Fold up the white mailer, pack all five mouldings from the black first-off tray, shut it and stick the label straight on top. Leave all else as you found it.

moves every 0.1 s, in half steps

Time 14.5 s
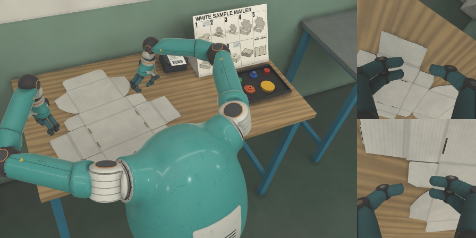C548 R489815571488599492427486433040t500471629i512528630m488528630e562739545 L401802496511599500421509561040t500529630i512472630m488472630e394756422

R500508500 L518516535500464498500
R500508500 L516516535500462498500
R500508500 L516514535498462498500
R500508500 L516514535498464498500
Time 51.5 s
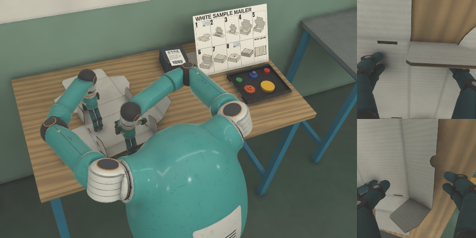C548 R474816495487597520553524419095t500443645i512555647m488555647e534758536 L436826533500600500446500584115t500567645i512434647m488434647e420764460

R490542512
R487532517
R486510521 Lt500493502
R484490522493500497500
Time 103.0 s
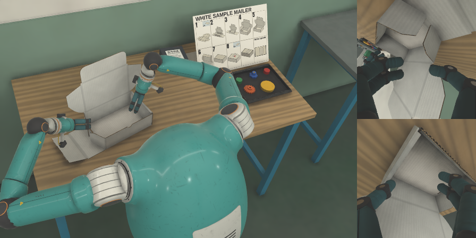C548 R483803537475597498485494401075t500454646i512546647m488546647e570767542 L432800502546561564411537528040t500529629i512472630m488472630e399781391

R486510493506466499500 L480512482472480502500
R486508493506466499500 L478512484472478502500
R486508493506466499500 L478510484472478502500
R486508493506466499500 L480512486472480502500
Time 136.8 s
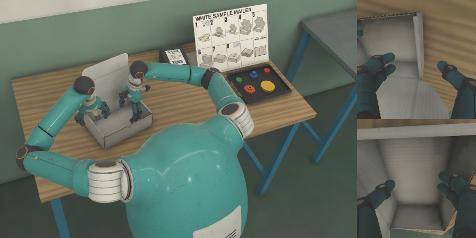C548 R475813534482598495562508422076t500453646i512546648m488546647e559767541 L443798507504597522414515452075t500546646i512455646m488454647e403770436

R500446502 L502468483490512502500e485446505
R514440499499508496500i500500499 L500464473490516502500e481440496
R539434489500522490500 L498464453487522505500e476432485
R555430488499530488500 L493460440487526505500e474424473
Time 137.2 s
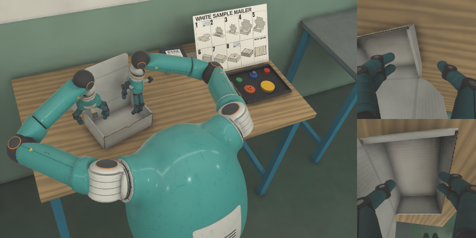C548 R479799533485599496556506417075t500453646i512546647m488546647e560760543 L443790500503599514408508463075t500546646i512455646m488454647e399757435

R561432490499534488500e532442513 L491462432484526503500e476424464
R571446497499536486500e544432513 L490470428482526504500e479428462
R580458509501534485500e561428509 L489468431485526505500e483428459
R588468517499534486500e568444503 L490476447489520505500e491446467
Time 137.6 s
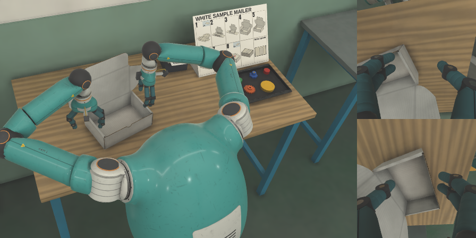C548 R494786532493600500533502406076t500453646i512546646m488546647e570746546 L441782485500600503402501481075t500546646i512455646m488454647e394740427

R590470519499534486500e571448497 L496490474e497476484
R569480515500526490500e556454494
R530492508499512494500e526474496 L500502502498500498500
R506500501
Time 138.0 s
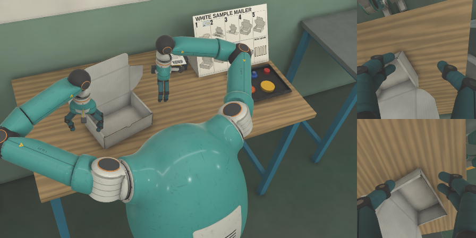C548 R509782535499600500515500401076t500453646i512546646m488546647e582737545 L441781481500600500401500485075t500546646i512455646m488454647e394737425

R498500500 L498500500
hold
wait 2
R500500500 L500500500
R500498500
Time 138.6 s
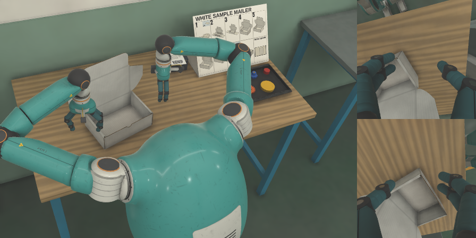C548 R508782535500600500515500401076t500453646i512546646m488546647e582737545 L441781481500600500401500485075t500546646i512455646m488454647e394737425

hold
L500500500
hold
Lt500501500
Lt500505501i500496501m500496501
Lt500514502i500487502m500487502
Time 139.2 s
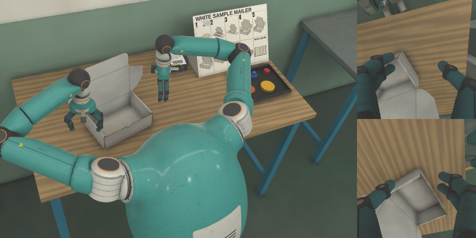C548 R508781535500600500515500401076t500453646i512546646m488546647e581737545 L441781481500600500401500485080t500549646i512452647m488452647e394737425

Lt500522501i500479501m500482501
Lt500521500i500480500m500477499
Lt500515498i500486499
Lt500508498i500491498
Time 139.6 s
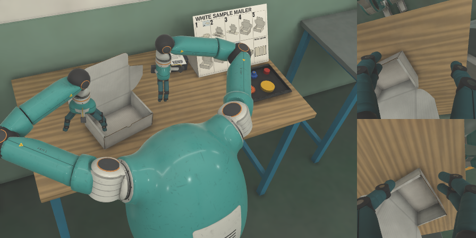C548 R508781535500600500515500401076t500453646i512546646m488546647e581737545 L441781481500600500401500485126t500572646i512430647m488428647e394737425

Lt500504499i500495499
hold
hold
Rt500496501i500504501m500504501
Rt500490502i500513502m500513502
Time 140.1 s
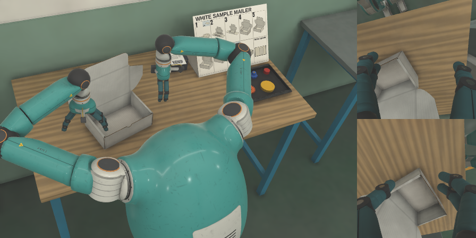C548 R508781535500600500515500401077t500452646i512546647m488547647e581737545 L441781481500600500401500485126t500576646i512426646m488426647e394737425

Rt500481501i500522501m500518501
Rt500479500i500523499m500523499
Ri500516498m500517498
Rt500492499
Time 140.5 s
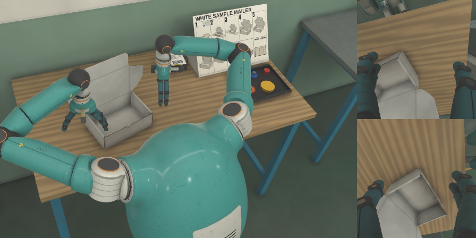C548 R508781535500600500515500401124t500430647i512571647m488570647e581737545 L441781481500600500401500485126t500576646i512426647m488426647e394737425

Rt500494498
Rt500497499
hold
B500497501
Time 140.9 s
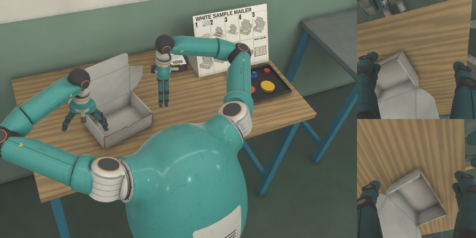C548 R508781535500600500515500401126t500425646i512574647m488574647e581737545 L441781481500600500401500485126t500576646i512426647m488426647e394737425

B501491504
B502484506
B503477508
B503472510
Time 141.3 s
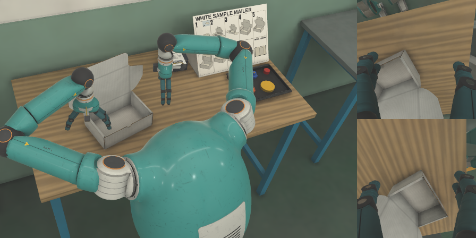C548 R511781539500600500517500401126t500425646i512574647m488574647e584737550 L444781484500600500401500484126t500576646i512426647m488426647e399737427

B504469512
B504468513
B504467513
B504466513
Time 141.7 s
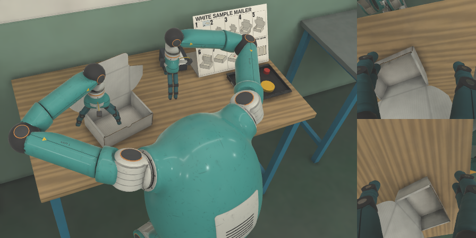C548 R518781547500600500521500402126t500425646i512574647m488574647e590737561 L453781490500600500402500480126t500576646i512426647m488426647e409737431

B504468512
B503471511
B503476509
B502481507
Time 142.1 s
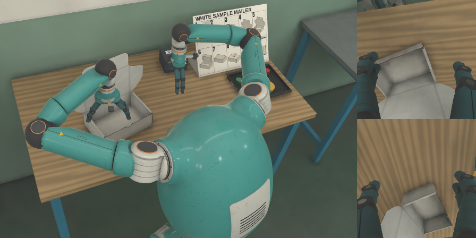C548 R524781556500600500524500403126t500425646i512574647m488574647e595737571 L461781496500600500403500477126t500576646i512426647m488426647e419737435

B502487505
B501493503
hold
hold
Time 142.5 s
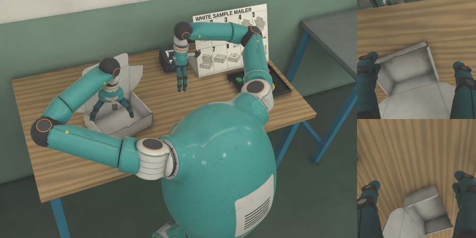C548 R525781558500600500525500403126t500425646i512574647m488574647e597737574 L463781498500600500403500476126t500576646i512426647m488426647e422737437

hold
hold
hold
hold
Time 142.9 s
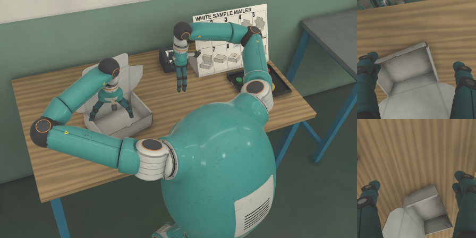C548 R525781558500600500525500403126t500425646i512574647m488574647e597737574 L463781497500600500403500476126t500576646i512426647m488426647e422737436

hold
hold
Re505472497
Re509448494
Re508442492
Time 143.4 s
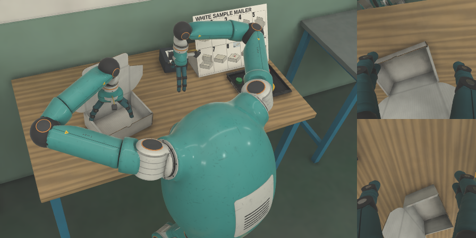C548 R525781558500600500525500403126t500425646i512574647m488574647e598731574 L463781497500600500403500476126t500576646i512426647m488426647e422737436

Re504446491
Re504446489
Re503446487
Re499450486
